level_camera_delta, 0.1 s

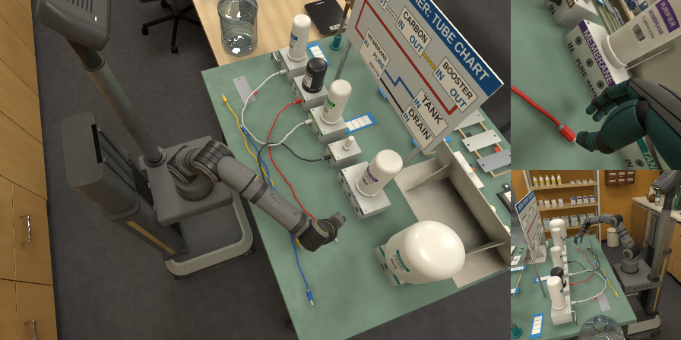R 240 968 237, 11 99 -7, 78 -4 62, 25, tips 13 21 104, 20 58 105, 6 58 105. Base. Camera 1043, 0 91 41, 100 0 0

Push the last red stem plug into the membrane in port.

R514513494499495500499t500500500i500500500m500500500 B500500500
